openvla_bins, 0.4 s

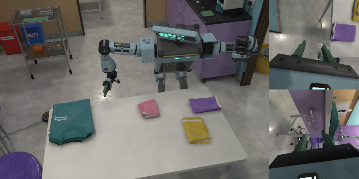R -250 32 2180, -25 79 -56, 1 -58 -82, 50. L 748 -138 1861, 3 95 33, -100 2 5, 55. Base. Camera 2172, -5 -76 -65

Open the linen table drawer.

123 163 103 126 124 122 103 128 128 128 128 128 128 127 128 128 128
